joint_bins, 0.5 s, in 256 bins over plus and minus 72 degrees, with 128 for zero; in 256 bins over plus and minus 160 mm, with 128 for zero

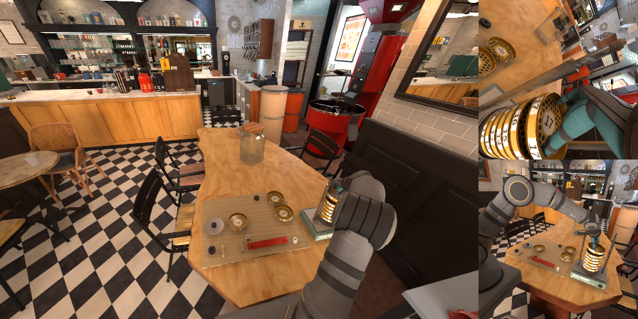R joints 48 34 -4 82 41 30 -76, 469 -412 232, 3 -26 -97, 99 -14 7, 52, tips 5 -7 103, 15 79 107, 5 37 62. Torso joints 557. Base. Camera 26 140 788, 81 -17 -56, -20 -98 0

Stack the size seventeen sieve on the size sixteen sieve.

130 129 131 130 130 124 124 255 128 128 128 128 128 128 128 128 128 128 128 128 128
